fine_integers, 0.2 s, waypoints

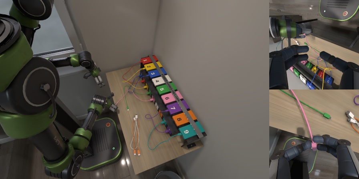R 270 17 30, 48 -7 -87, 36 -89 28, 6, tips 0 -14 129, 12 5 130, -12 13 130. L 229 156 151, 24 -52 -82, 0 84 -54, 25, tips 0 22 129, 12 -21 131, -12 -21 131. Base. Camera 254 -455 910, 20 54 -82, 94 -33 1
26990,1667,2952,28014,6367,6959,574,0,-1409,12917,1151,484,13050,-1152,1266,13041,22901,15604,15063,-969,27891,-8139,2536,0,2174,12935,1151,-2056,13070,-1152,-2088,13082,0,0,0

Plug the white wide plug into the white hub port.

29495,-263,2952,28562,11353,3014,0,0,-987,12710,1151,159,12845,-1152,1056,12943,22879,15641,15079,-973,27902,-8105,2530,0,2131,12925,1151,-2076,13063,-1151,-2098,13074,-8,32,1
